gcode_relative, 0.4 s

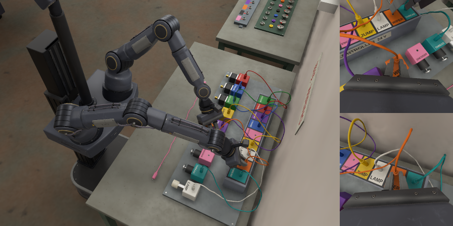R 788 1 121, 58 27 -77, 42 -91 0, 14. L 630 92 96, 53 -37 -76, -58 -82 0, 14. Base. Camera 762 -675 1262, -26 54 -80, 90 43 0

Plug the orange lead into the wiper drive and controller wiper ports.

T1 G91 G1 X-0.7 Y-0.2 Z-15.1 A-0.1 B0.1 C0.0 S0.2
T2 G91 G1 X-1.0 Y-0.3 Z-14.0 A0.0 B0.0 C0.0 S0.2
